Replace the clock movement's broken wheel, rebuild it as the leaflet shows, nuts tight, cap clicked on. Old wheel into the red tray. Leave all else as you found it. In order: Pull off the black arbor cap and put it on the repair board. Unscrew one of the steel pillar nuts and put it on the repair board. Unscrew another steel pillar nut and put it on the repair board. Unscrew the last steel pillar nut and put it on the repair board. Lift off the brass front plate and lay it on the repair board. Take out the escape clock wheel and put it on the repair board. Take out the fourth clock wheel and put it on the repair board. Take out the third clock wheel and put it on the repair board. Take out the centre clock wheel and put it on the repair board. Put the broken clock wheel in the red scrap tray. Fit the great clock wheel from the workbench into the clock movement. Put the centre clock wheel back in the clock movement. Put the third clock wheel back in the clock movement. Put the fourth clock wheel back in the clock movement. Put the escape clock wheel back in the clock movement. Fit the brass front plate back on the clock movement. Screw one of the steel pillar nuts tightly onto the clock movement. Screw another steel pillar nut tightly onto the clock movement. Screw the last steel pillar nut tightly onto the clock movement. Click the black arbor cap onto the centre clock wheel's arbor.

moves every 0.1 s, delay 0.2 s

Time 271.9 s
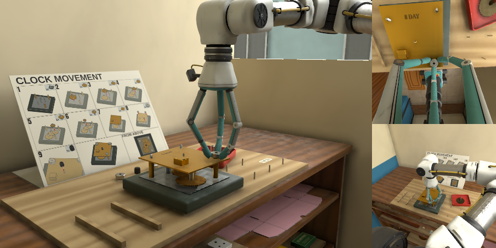C512 R517558436500600500597500524020t500484698i515508699m486508699e594476484

R500499499500552500500i492497498e501492498
R500499498500564500500m507495497
R500499498500571500500e501489497
R500499498500574500500
R500499499500575500500i490498497m507494498e501489497
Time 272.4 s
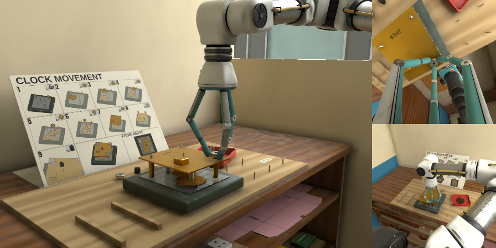C512 R517558436500600500591500458020t500484699i515508700m487509699e595473483

R500500499500575500500t500506499i489497497
R500499499500575500500i488497496m508493497e501490497
R500499498500575500500t500507498i488496496m510492496
R500499498500575500500e500486495
R500500498500575500500
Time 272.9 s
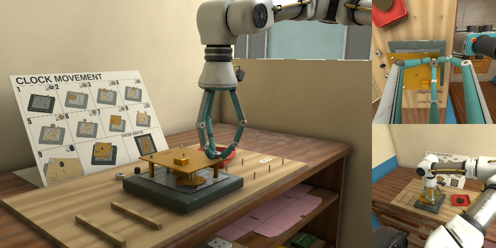C512 R517558436500600500508500400020t500484699i514508699m486508699e595468482

R500499499500576500500
R500500499500576500500e500487495
R500499499500575500500
R500499499500575500500
R500499499500575500500e500487494
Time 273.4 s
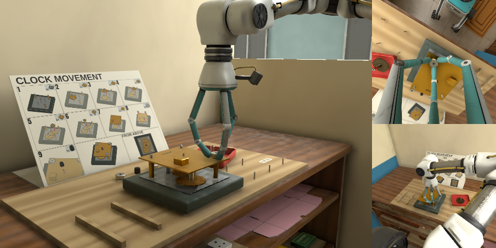C512 R517558436500600500417500444020t500484699i514508699m486508699e594462479

R500499499500575500500m509493496
R500499499500575500500e501484493
R500499499500575500500
R500499499500575501500e500483491
R500500499500575500500
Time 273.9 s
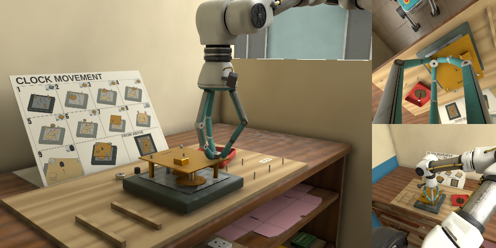C512 R517558436500600500410500544020t500484699i514508699m486508699e594456476

R500500498500575500500e499481489
R500499499500575500500
R500499499500576500500
R501499499500572500500e498481487
R501499499500552500500
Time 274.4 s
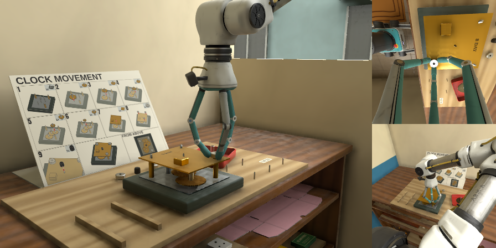C512 R517558436500600500494500600020t500484699i514509699m486508699e593449472

Rm511493496
R500499498501511500500t500504499i492498498m508495498
hold
hold
Rm508494497
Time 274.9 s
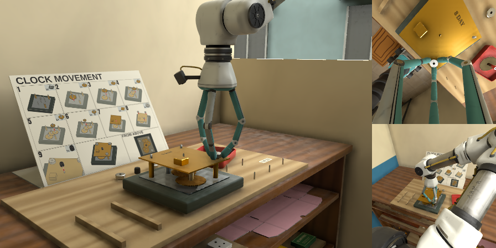C512 R517558436500600500539500592020t500484699i514509699m486508700e592444469

hold
R500500499500499500500t500502500i497498499m504497499
R500500499500498500500t500501500i501499500m500501500
R500500499500496500500t500499500i502499500m499501500
R500500498500495500500t500499500i503500500m498501500
R500500498500488500500t500498500i503500500m498501500
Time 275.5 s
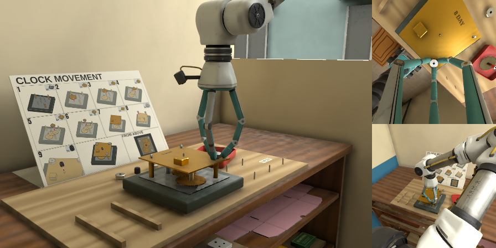C512 R517558436500600500538500592021t500483699i514511699m486509700e592445469

R500499498500477500500t500497500i503501500m497501500
R500499499500461500500m497502500
R500499499500445500500i502501500e504516512
R500499499500434500500t500499500i501500500
R501500498500428500500i501500500
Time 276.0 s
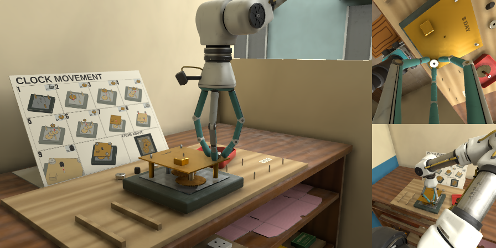C512 R517558436500600500509500600029t500479699i518511700m482511700e593448471

R500499498500426500500t500499500e504520513
R500500499500425500500
R500499499500425500500e503517510
R500500499500425500500
R500499499500425500500e502515508
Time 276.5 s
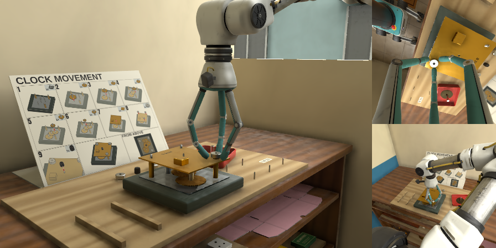C512 R517558436500600500421500561031t500478699i519511700m481511700e594456476

R500500499500425500500
R500499499501425500500
R500500498501425500500e502517508
R501499498501425500500
R500499498500425500500e503512506
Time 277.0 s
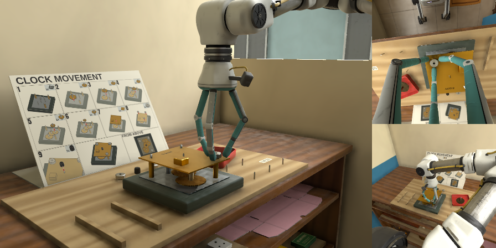C512 R517558436500600500408500461031t500478699i519511700m481511700e594462479

R500499499500425500500
R500499499500425500500
R500500498500425500500e500514505
R500500499501425500500
R500500498501425500500e501510504
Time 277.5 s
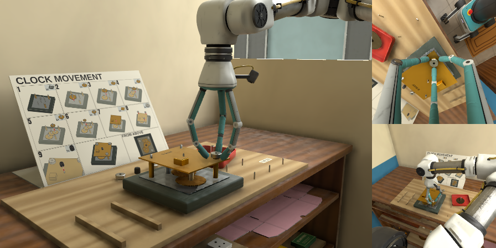C512 R517558436500600500488500401031t500478699i519511700m481511700e595468482

R500499498501425500500
R500499498500425500500
R500499499500425500500e502511504
R500500499500425500500
R500500499500425500500
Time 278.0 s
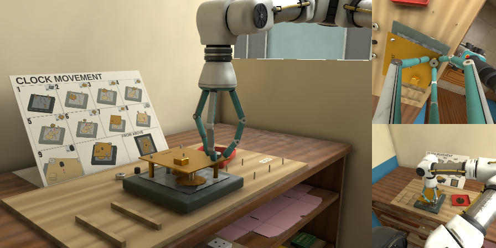C512 R517558436500600500581500441031t500478699i519511700m481511700e595473483

R500499498500437500500e502508503
R500499499500459500500
hold
hold
hold
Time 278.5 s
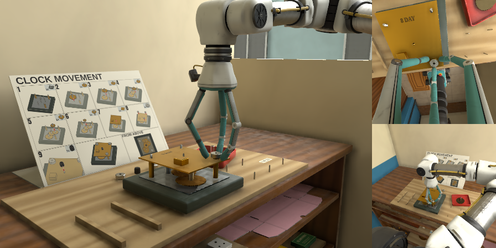C512 R517558436500600500597500522031t500478699i519511700m481511700e594475483

hold
Rt500502500i498498500m503498500
Rt500504500i496497500m505497500
Rt500504500i496497500m505497500
Rt500504500i495497500m505497500
Rt500504501i499500500m501499500
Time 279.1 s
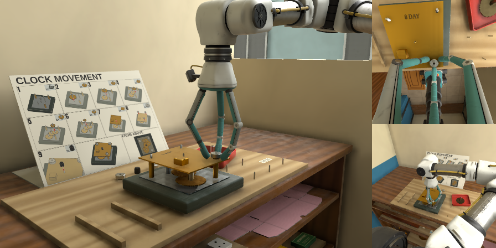C512 R517558436500600500597500525025t500481699i516509700m485509700e594475483

Rt500504500
Rt500504498i492496497m508495497
Rt500513494i480488492m521488491
Rt500521491i470482486m531482485
Rt500523491i469481485m532481484
R500499498501503501500
R500499499501517501500
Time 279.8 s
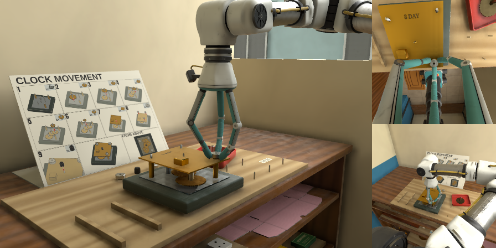C512 R517558436500600500597500525018t500485698i513508699m488509699e594475483

R500498499500534500500
R500499499500552500500m529480485e501495499
R500499499500565500500
R500499499500571500500e502490498
R500498499500574500500
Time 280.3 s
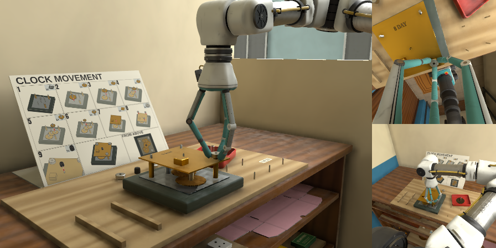C512 R517558436500600500597500477017t500485698i513508699m488509699e594474483

R500499499500575500500e501488497
R500499499500576500500
R500499499500576500500
R500499499500576500500e502489497
R500498499500575500500m528479485
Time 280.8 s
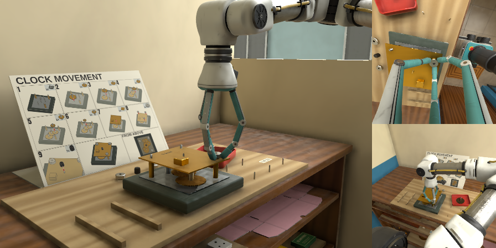C512 R517558436500600500528500404017t500485698i513508699m488509699e595469482

R500498499500575500500e501485495
R501499498500575500500
R501499498500575500500
R501499498500576500500e500488495
R500499499500574500500
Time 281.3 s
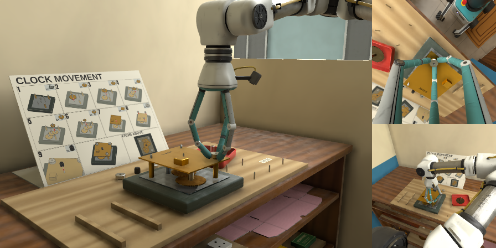C512 R517558436500600500431500428017t500485698i513508699m488508699e595464480

R500498499500563500500e500486494
R500498499500550500500
R500498498500540500500
R501499498500536500500
R501499498500534500500
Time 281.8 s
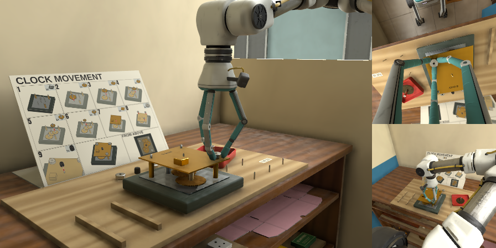C512 R517558436500600500400500505017t500485698i513507699m488508699e594459478

R501498498500534500500e501493497
R500498498500533500500m528478485
R500498498500534500500
R500499498500534500500
R500498498500534500500e500492496
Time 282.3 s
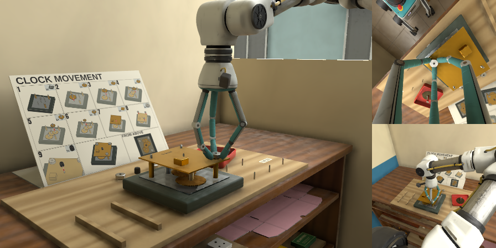C512 R517558436500600500413500550017t500485698i513507699m488508699e594456476

R500498498500534500500
R500498498500534500500
R500499498500534500500i469484485m527476485
R500498498500534500500e501492496
R500498498500534500500i467486485m524474485
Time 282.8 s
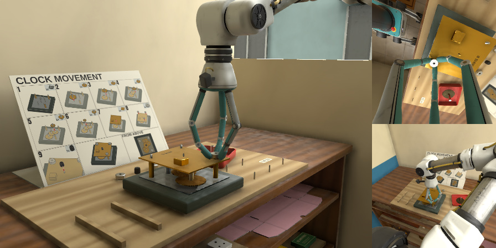C512 R517558436500600500446500584018t500485698i515506699m490510699e594453475

R499498497500534500500
R499499498500534500500i466488485m523472486
R499499498500533500500e499491494
R499498498500527500500i465489485m521470485
R500499498500491500500
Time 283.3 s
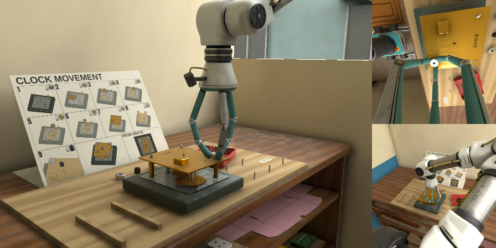C512 R517558436500600500490500600018t500484698i515504699m491511699e593450472

Ri463492484
Rm528484486
Ri469485485m523503493
Ri473483486
Rt500510497i481486491m516508497
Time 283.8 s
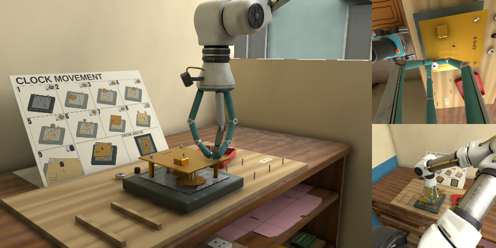C512 R515558435500600499483501599011t500491696i508509698m494487693e593450473

Rt500506498i487489494m511510499
R506497504501499499500t500503500i490492496m507513501
R505493504t500501500i492494497m504514502
R505490504t500499500i494495497m502515502
R504487504i494495497m500515502
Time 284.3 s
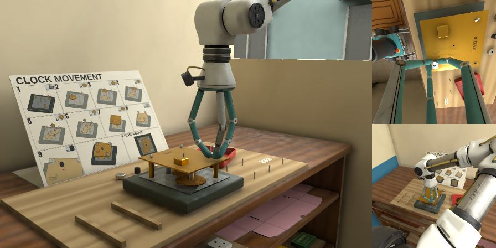C512 R516558435500600499483501599013t500489697i511509700m494488694e593450473

R503489503t500500501i494497497m499514503
Rt500500501i497497499m500505501
Rt500499501m499502501
Rt500497501i505502502m496503502
R499499498t500501501i500500502m500500502
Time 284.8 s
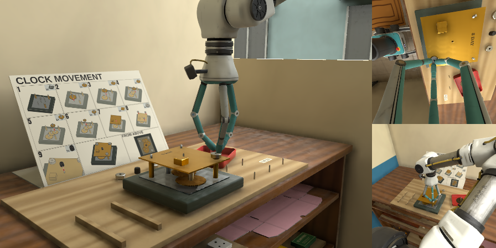C512 R517554437500600500482500598005t500488698i507504697m494503697e595449473

Rt500502501
hold
Rt500504500i496498500m504498500
Rt500504500i496498500
Rt500504500i496498500m504498500
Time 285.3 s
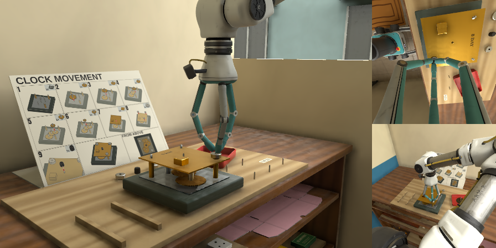C512 R517554436500600500482500598004t500490699i507504699m494503699e594449472

R500499498500495500500t500495500i505503500m494504500
R500498498500480500500t500489500i510506500m489506500
R500497499500464500500t500485500i514508500m485509500
R500497499500452500500e503513509
R500497499500446500500
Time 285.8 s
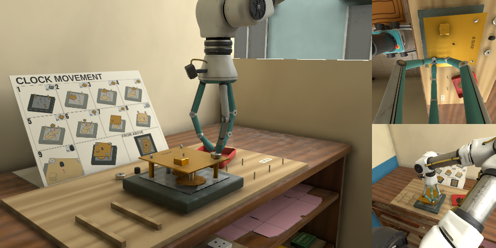C512 R517554436500600500466500594022t500482699i514509700m485508700e595451473

R500496498500445500500
R500496498500450500500e502512507
R500497499500466500500
hold
hold
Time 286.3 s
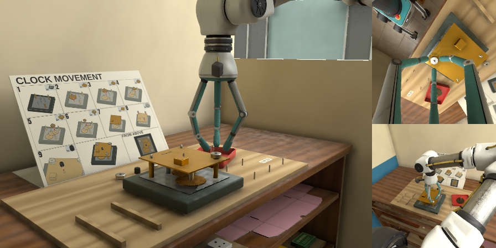C512 R517553436500600500413500550034t500477699i520512700m479512700e595455476

hold
hold
R500503498
R500506498
R500511498
R500512498
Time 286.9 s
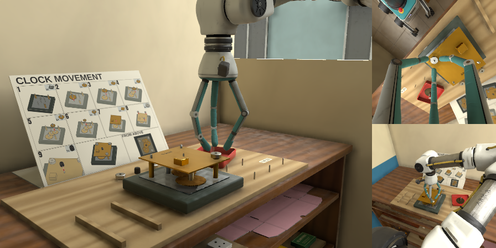C512 R517553436500600500411500545034t500477699i520512700m479512700e595456476

R500512498
R499509499
hold
R500502499
hold
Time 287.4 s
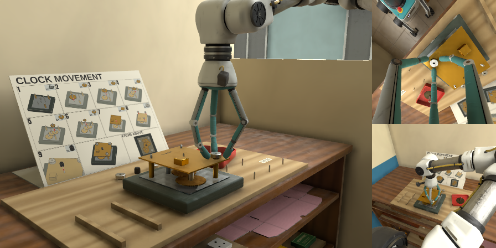C512 R517558436500600500411500545034t500477699i520512700m479512700e594458477

hold
Rt500505500i495497500m505497500
hold
Rt500505500i495497500m505497500
Rt500505500i495497500m505497500
Rt500505500i495497500m505497500
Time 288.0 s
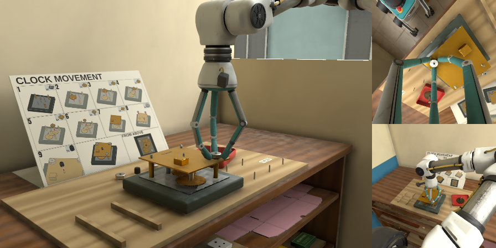C512 R517558436500600500411500545024t500482699i515509700m484509700e594458477

Rt500501500i498499499m502499499
Rt500509496i487492494m513492494
Rt500518492i476486488m524486488
Rt500525489i469482484m532482484
Rt500524491m531483486
R500499498500506500500m531484486
R499499498500516500500t500522492i470481485
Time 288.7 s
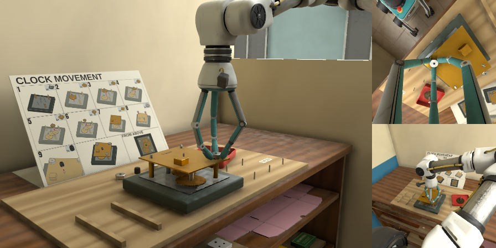C512 R517558436500600500411500545018t500485698i513508699m486507699e594458477

R499499498500526500500m531485486e500494497
R499499498500532500500
R499499498500534500500
R499499498500535500500i466486485m527482487
R499499498501531500500i465488485m525480487
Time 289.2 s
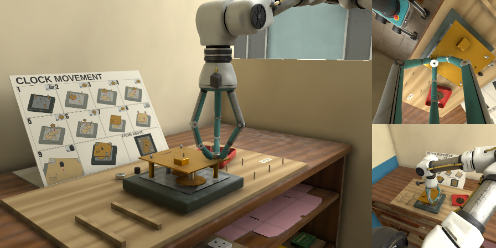C512 R517558436500600500426501568018t500485698i516505699m489509699e594456476

R500499499501524500500i466490485m526477486
R500499499501517500500t500519493i470495488m521478488
R500499499500513500500t500515495i474500491m515478491e502496499
R500499499500512500500i472500490m516476490
R501499499500512500500t500518493i469499488m518473488
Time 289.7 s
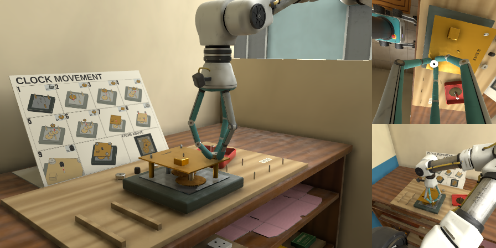C512 R517558436500600500456500590017t500486698i514501699m490512699e593454475

R501499499500512500500t500521492i465499486m521471486
R501499499500512500500t500522492i464499486m522469485
R501499499500511500500i463501486m521468485
R500499499500497500500i463502486m520466485
R501499499500494500500t501522492i463503486m519465485
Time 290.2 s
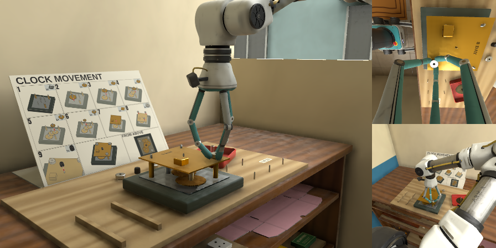C512 R516558436500600500470500596017t500486698i514500698m490513699e593453474

Rt501522492i463504486m519463484
Rt501522492i463505486m519463484
hold
Rt501513496i479497493m517482492
R501499499500499500500t500502499i496500499m503497499
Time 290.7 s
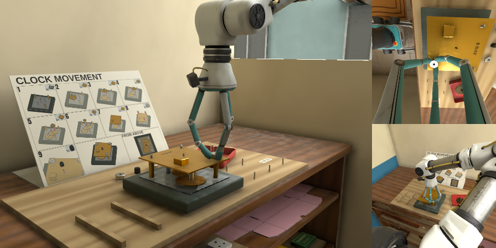C512 R516558436500600500466500594017t500486698i513501698m488512699e593453475

R501499499500498500500t500499500i501500500m500501500
R501499499500497500500t500498500i501502500m499501500
R500500499500497500500t500498500m498500500
R500500499500496500500t500498500i501502500m498501500
R500499499t500495500i505507500m495501500
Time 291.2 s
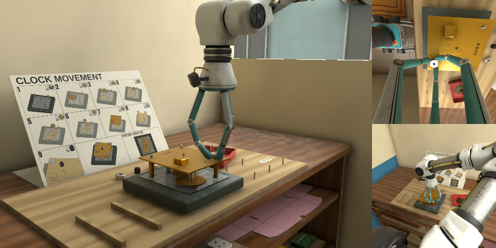C512 R517558436500600500464500593022t500483698i516501699m487514699e594454475

Rt500495501i505510500m494499500
R500495498
R500490498t500498501i501504500m497498500
R499485499501498500500
R496481500500493500500m499499500
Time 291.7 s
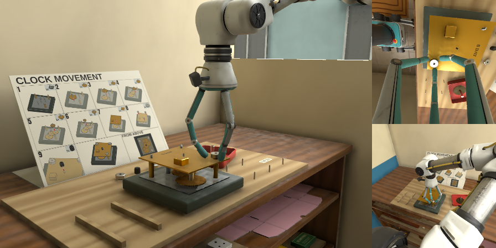C512 R517557436500600500461500592034t500477699i521511699m481513699e594454475

R488481502500486500500e496496496
R475485507500477500500
R461490511500468500500
R446495516500459500500
R437497520500452500500
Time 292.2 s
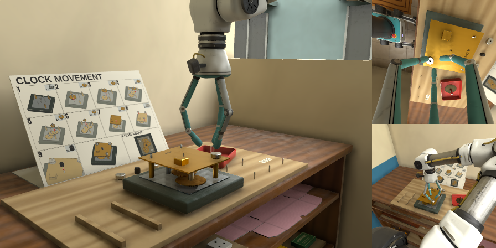C512 R510551438500600500442500582034t500477699i521511699m480512699e591453473

R432499522501449500500e451529488
R433499522501449500500e451529484
R436500520501451501500i499500501e453526481
R443500517500455501500
R450502515500461501500
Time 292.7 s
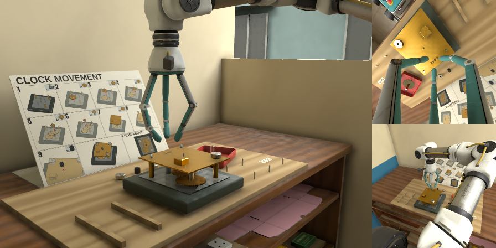C512 R484550447501600500404501527034t500477699i521511699m480512699e572464468

R458505513501466501500
R464509511501470501500
R469513509501473501500
R475518507501475501500
R480523506501476501500e481522487
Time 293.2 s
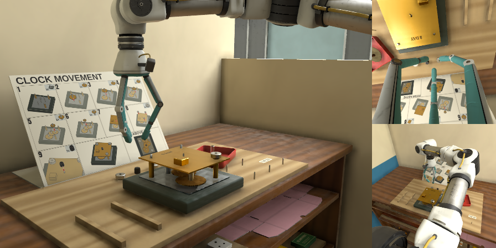C512 R466553453501600499402501478034t500477699i520511700m480512699e557474460

R485528504501476501500e484522490
R490531502501476500500e488522492
R494533501501477500500e492521495
R498531500500481500500
R500525499
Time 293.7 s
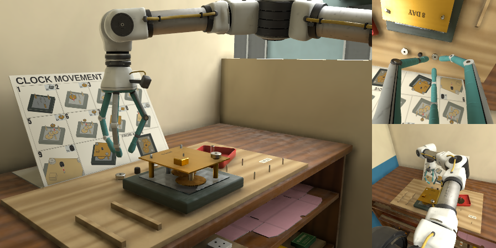C512 R460564455501600500415501447034t500477699i520511700m480512699e551483456

R500517499500495501500
hold
hold
hold
hold
